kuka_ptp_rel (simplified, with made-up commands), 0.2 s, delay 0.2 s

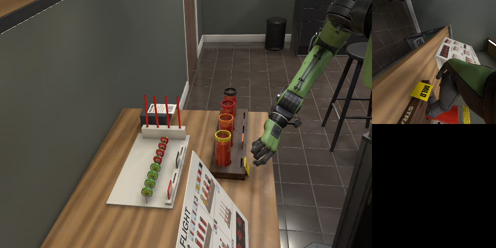R joints -51 38 121 -13 -28, 274 -285 906, 55 -38 -74, 57 82 1, 33, tips 15 14 109, 15 80 110, 6 43 74, -10 40 66. Torso joints 850. Base. Camera 866 418 1644, -37 -75 -55, -88 48 -6

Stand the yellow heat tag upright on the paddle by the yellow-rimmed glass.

PTP_REL {A1 -0.65, A2 2.61, A3 3.41, A4 -4.84, A5 2.15}
GRIP(33.9)
